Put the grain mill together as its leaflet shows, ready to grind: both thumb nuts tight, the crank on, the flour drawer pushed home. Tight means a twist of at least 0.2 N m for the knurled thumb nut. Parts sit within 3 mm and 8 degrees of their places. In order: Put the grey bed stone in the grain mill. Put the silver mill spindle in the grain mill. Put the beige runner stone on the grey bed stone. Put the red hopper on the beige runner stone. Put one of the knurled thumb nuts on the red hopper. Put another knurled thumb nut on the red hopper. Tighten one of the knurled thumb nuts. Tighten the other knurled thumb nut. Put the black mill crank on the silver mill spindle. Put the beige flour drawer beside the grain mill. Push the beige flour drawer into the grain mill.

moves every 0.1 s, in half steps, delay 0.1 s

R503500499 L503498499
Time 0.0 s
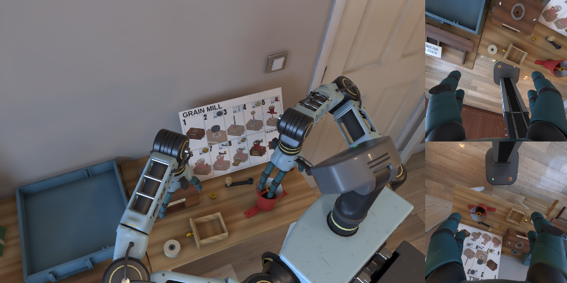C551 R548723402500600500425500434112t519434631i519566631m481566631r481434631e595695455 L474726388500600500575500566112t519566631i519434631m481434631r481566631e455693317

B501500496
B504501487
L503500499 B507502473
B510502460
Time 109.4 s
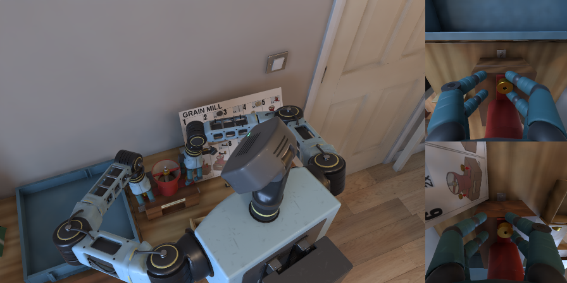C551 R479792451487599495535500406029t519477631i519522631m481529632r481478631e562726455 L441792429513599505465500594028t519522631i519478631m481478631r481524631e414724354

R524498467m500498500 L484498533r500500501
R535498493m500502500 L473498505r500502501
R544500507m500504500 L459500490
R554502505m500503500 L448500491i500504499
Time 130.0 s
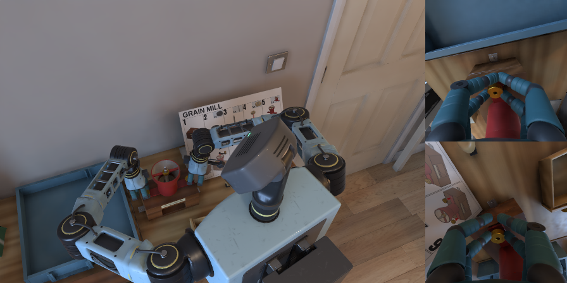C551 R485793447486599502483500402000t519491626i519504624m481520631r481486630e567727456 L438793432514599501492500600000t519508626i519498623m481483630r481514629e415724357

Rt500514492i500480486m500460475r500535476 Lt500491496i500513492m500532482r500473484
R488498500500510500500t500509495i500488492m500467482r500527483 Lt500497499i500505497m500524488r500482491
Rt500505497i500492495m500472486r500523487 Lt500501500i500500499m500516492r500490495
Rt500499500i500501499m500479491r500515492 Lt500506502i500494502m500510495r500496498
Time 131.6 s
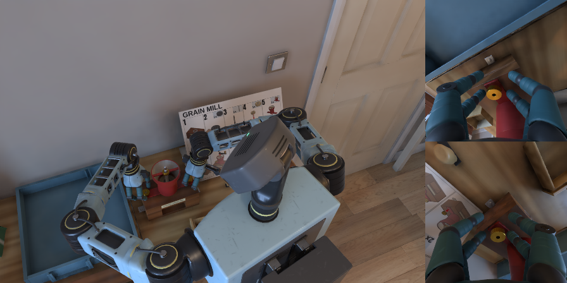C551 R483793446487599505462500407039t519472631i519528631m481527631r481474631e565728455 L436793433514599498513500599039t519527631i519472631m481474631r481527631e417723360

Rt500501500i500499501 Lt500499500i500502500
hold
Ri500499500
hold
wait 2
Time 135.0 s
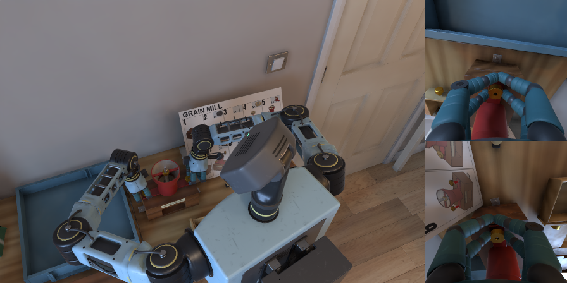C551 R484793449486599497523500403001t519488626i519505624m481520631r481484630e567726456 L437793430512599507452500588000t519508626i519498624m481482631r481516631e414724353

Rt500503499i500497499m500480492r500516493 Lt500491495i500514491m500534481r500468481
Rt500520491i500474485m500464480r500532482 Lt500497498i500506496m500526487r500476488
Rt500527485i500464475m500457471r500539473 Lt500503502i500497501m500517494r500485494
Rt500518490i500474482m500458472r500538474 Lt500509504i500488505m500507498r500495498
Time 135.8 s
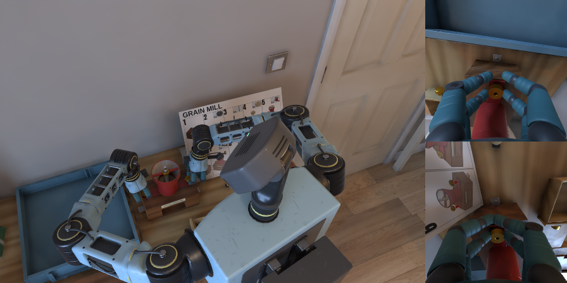C551 R484793449486599497523500403000t519491625i519502622m481519630r481485629e567726456 L437792430512599507452500588011t519516629i519488628m481481631r481518631e414724353

Rt500487505i500517507m500495499r500501500 Lt500477486i500531476m500544469r500458470
Rt500488504i500518506m500498499r500499500 Lt500485491i500521484m500541473r500461474
Rt500503499i500497498m500480492r500516493 Lt500491495i500513491m500534480r500468481
Rt500520490i500474484m500464480r500532481 Lt500497499i500505497m500526488r500476488
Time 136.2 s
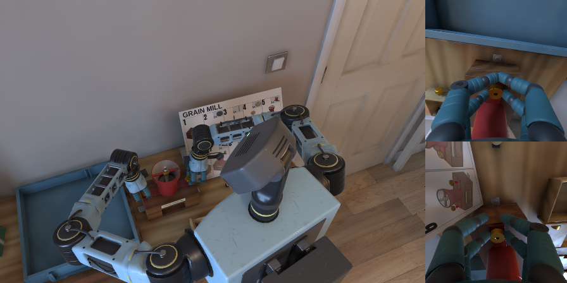C551 R484793449486599497523500403021t519479630i519517629m481521631r481483630e567726456 L437792430512599507452500588000t519508626i519498623m481482631r481516630e414724353

Rt500527485i500464475m500457471r500539473 Lt500504502i500496502m500517494r500485494
Rt500518490i500474482m500458472r500538474 Lt500510504i500488505m500507498r500494498
Rt500511494i500485490m500461475r500535477 Lt500510504i500486506m500505499r500497499
Rt500505499i500493497m500468483r500528485 Lt500502501i500497502m500513496r500489496
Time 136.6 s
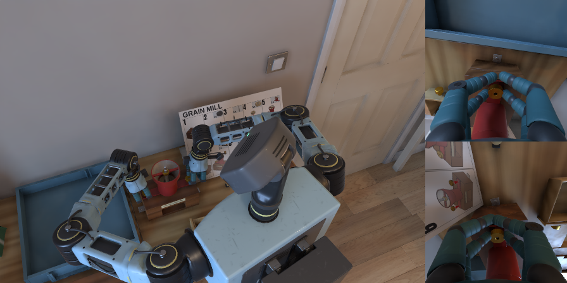C551 R484793449486599497523500403000t519492624i519501621m481519630r481485629e567726456 L437792430512599507452500588006t519514629i519492626m481481631r481518631e414724353

Rt500499501i500501501m500476489r500520491 Lt500485493i500519490m500530485r500471486
Rt500493503i500509505m500485495r500511496 Lt500473484i500535474m500543470r500458471
Rt500487505i500517507m500495499r500502500 Lt500477486i500531476m500544469r500458470
Rt500488504i500518506m500498499r500499500 Lt500485491i500521484m500541472r500461473
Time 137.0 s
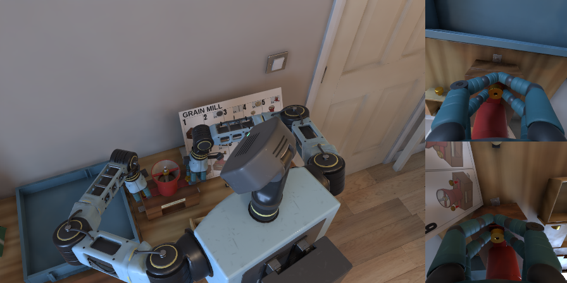C551 R484793449486599497523500403002t519488627i519506624m481520631r481484630e567726456 L437792430512599507452500588000t519507626i519498623m481482631r481516630e414724353

Rt500503499i500497498m500480492r500516493 Lt500492496i500513492m500534481r500468482
Rt500520490i500474484m500464480r500532481 Lt500498499i500505497m500526487r500476488
Rt500527485i500464476m500457471r500539473 Lt500504502i500496502m500517493r500485494
Rt500518490i500474483m500458472r500538474 Lt500509504i500487505m500507498r500494498
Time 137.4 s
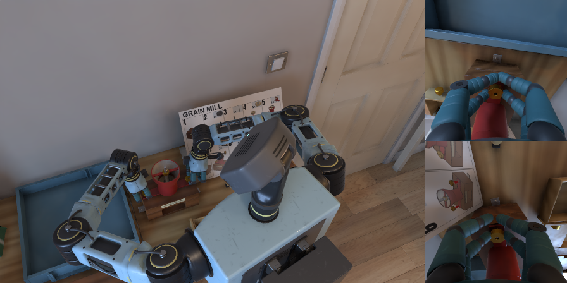C551 R484793449486599497523500403000t519492625i519503622m481519630r481484629e567726456 L437792430512599507452500588000t519509626i519498623m481482631r481517630e414724353

Rt500511495i500485491m500461475r500535477 Lt500510504i500485506m500505499r500497499
Rt500505498i500493497m500468483r500528484 Lt500502501i500496502m500513496r500489496
Rt500499501i500501501m500476489r500520491 Lt500485493i500519490m500530485r500471486
Rt500493503i500509505m500485495r500511496 Lt500473485i500536475m500543471r500458472
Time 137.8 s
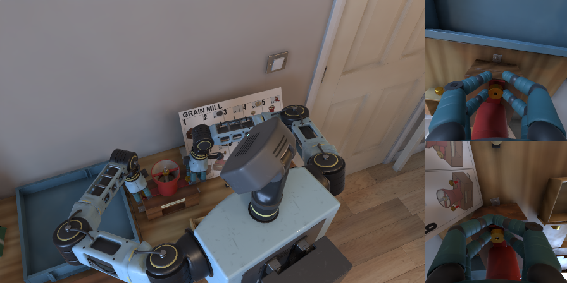C551 R484793449486599497523500403000t519491625i519502622m481519630r481484629e567726456 L437792430512599507452500588012t519516629i519487628m481481631r481518631e414724353

Rt500487505i500518507m500495499r500501500 Lt500477486i500532476m500544469r500458470
Rt500488504i500518506m500498499r500499500 Lt500486491i500521484m500541472r500461473
Rt500503498i500497498m500480492r500516493 Lt500491495i500513491m500534480r500468481
Rt500520490i500474485m500464480r500532482 Lt500498499i500505497m500526487r500476488
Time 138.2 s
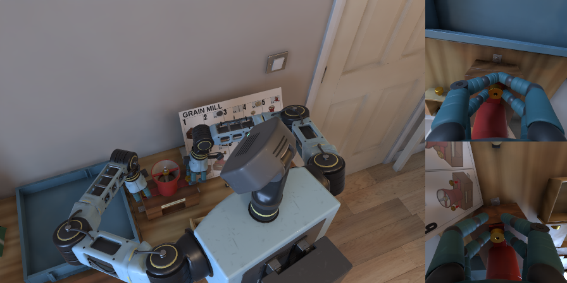C551 R484792449486599497523500403022t519479630i519517628m481521631r481483630e567726456 L437792430512599507452500588000t519508626i519498623m481482631r481516630e414724353

Rt500527485i500464476m500457471r500539473 Lt500504502i500496502m500517493r500485494
Rt500518490i500474482m500458472r500538474 Lt500510504i500487505m500507497r500495498
Rt500511495i500485490m500461475r500535477 Lt500510504i500485506m500505499r500497499
Rt500505498i500493496m500468482r500528484 Lt500502501i500496502m500513496r500489496
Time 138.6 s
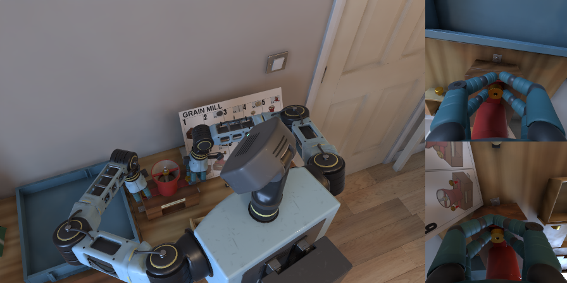C551 R484793449486599497523500403000t519492624i519501621m481519630r481485629e567726456 L437792430512599507452500588007t519514629i519492626m481481631r481518631e414724353

Rt500499501i500501501m500476489r500520491 Lt500485493i500519490m500530485r500471486
Rt500493504i500509505m500485495r500511496 Lt500473485i500535475m500543471r500458472
Rt500487505i500517507m500495499r500501500 Lt500477486i500532476m500544469r500458470
Rt500488504i500518506m500498499r500499500 Lt500485492i500521485m500541473r500461474
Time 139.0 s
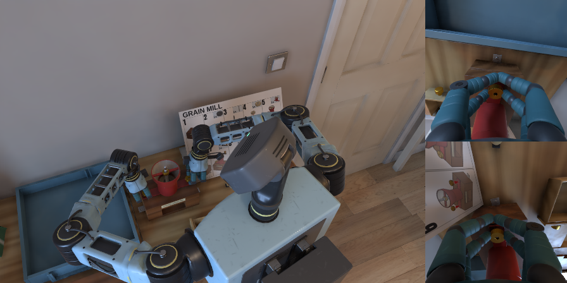C551 R484793449486599497523500403002t519488627i519506624m481520631r481484630e567726456 L437792430512599507452500588000t519508625i519498623m481482631r481516630e414724353

Rt500503498i500497498m500480492r500516493 Lt500491496i500513493m500534481r500468482
Rt500520490i500474485m500464480r500532482 Lt500497499i500504498m500526488r500476488
Rt500527485i500464476m500457471r500539473 Lt500503502i500496502m500517493r500485494
Rt500518490i500474483m500458472r500538474 Lt500510504i500487505m500507498r500495498
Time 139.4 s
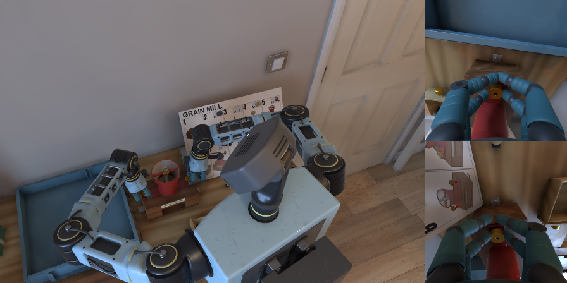C551 R484793449486599497523500403000t519492625i519503622m481519630r481484629e567726456 L437792430512599507452500588000t519509626i519497624m481482631r481517630e414724353

Rt500511495i500485490m500461475r500535477 Lt500511504i500486506m500505499r500497499
Rt500505498i500493496m500468482r500528484 Lt500502501i500496502m500513496r500489496
Rt500499501i500501501m500476489r500520491 Lt500485493i500519490m500530485r500471486
Rt500493504i500509505m500485495r500511496 Lt500473485i500535475m500543471r500458472
